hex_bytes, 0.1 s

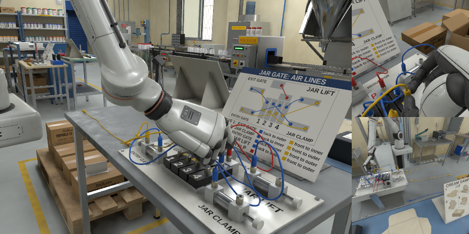R 88 282 642, 21 80 56, 93 1 -37, 0, tips 23 51 156, 26 78 158, 9 65 88, -15 61 78, -31 60 72. Base. Camera 390, 1 29 96, 100 -2 0

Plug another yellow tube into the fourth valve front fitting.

8027FE7F57898078A3FFF800800800800800800800800800800800800800800800800800800
